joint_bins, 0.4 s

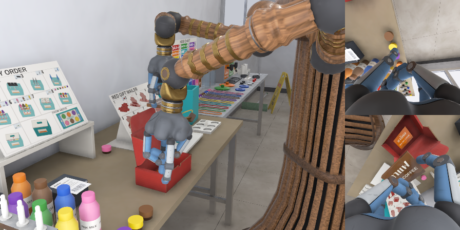R joints 41 101 -86 122 98 -89 120, 556 -105 1069, 4 -4 -100, 78 -62 5, 0, tips 0 36 115, 62 0 180, 0 -6 140, -63 0 180. L joints 59 108 -108 120 91 -62 56, 616 296 959, 12 -1 -99, -99 5 -12, 0, tips 0 -35 115, 30 0 190, 0 7 139, -47 0 179. Torso joints 300. Base. Camera 744 1130 1377, -17 -94 -29, -98 18 0

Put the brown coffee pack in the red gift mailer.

96 117 105 120 108 140 151 0 128 128 128 128 128 128 128 128 128 128 128 128 128 128 128 128 128 128 128 0 128 128 127 128 128 128 128 128 128 128 128 128 128 128 128 128
